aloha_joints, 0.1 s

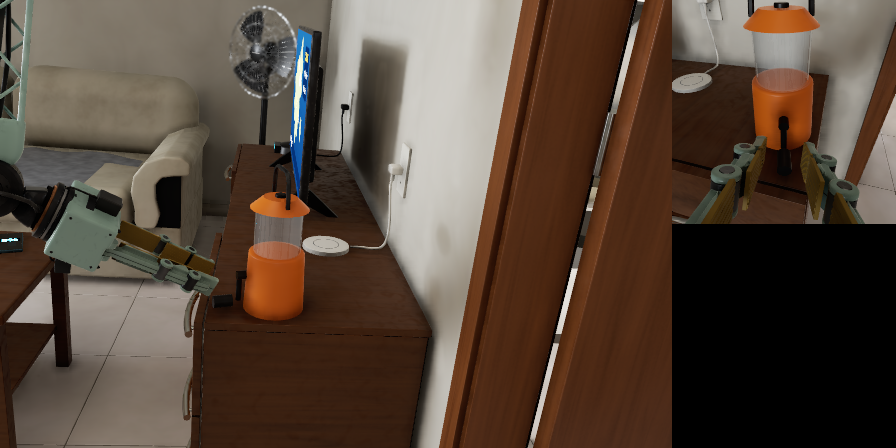R joints -74 71 122 54 -69 20, 475 628 76, 85 24 -46, 20 -97 -13, 45. Torso joints 166. Camera 575 -318 505, 12 94 -32, 99 -10 10
[-1.293, 1.241, 2.122, 0.938, -1.212, 0.347, 0.26, 0.166]

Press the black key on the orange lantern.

[-1.306, 1.170, 2.145, 0.998, -1.137, 0.443, 0.26, 0.166]
